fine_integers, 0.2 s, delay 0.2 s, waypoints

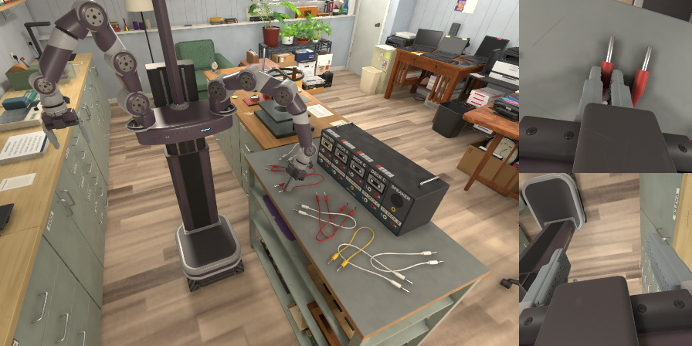R 149 -435 357, 0 0 -100, 0 -100 0, 94. L 367 394 17, 2 -43 -90, -100 -5 0, 13. Base. Camera 1233 -122 889, -73 31 -62, 39 92 0
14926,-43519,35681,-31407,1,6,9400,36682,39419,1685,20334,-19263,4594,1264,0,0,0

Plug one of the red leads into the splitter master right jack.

15019,-43406,35721,-31407,1,5,9400,36700,39394,3484,20336,-19268,4611,0,1,-6,0
